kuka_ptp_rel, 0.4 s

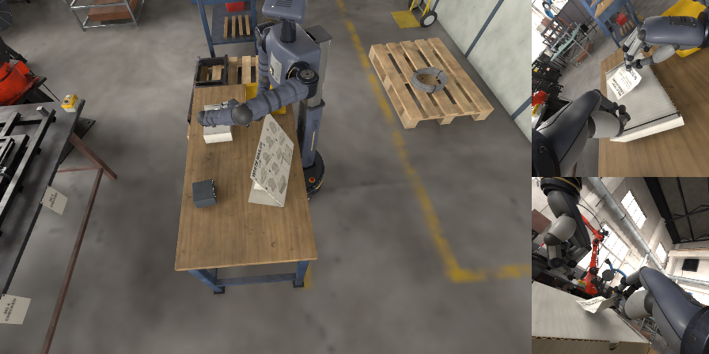R joints -1 12 -58 103 86 99 -89, 418 -146 127, 70 -54 -47, 32 -35 88, 0, tips 15 47 121, 26 50 123, 5 50 123, -10 43 56, -22 42 51. L joints 92 12 -123 76 -39 35 115, 517 -49 112, 0 0 -100, 13 99 0, 0, tips 34 -65 102, 20 -42 64, 5 -40 64, -10 -37 59, -22 -38 54. Torso joints 763. Base. Camera 591 1082 1280, -17 -50 -85, -92 40 -6

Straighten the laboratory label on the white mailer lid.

R: PTP_REL {A1 2.56, A2 0.43, A3 -1.59, A4 -0.81, A5 -3.16, A6 0.01, A7 -4.75}
R: SET_middle({middle_x 0.2, middle_y -1.8, middle_z -0.8})
L: PTP_REL {A1 0.00, A2 0.00, A3 -0.02, A4 0.04, A5 -0.02, A6 -0.05, A7 0.02}
